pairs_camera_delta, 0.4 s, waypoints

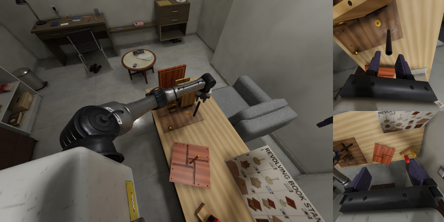R 440 72 278, 0 53 85, 32 80 -50, 94. L 246 -85 840, 0 53 85, 98 16 -10, 38. Base. Head 71 58. Camera 914, 0 -53 -85

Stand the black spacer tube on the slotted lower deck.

R: position x=+0 y=+0 z=+0 | L: position x=+0 y=+25 z=+39 rotation rx=+0.4 ry=+0.2 rz=+0.4 | base forward=+0 left=+0 turn_left=+0.0
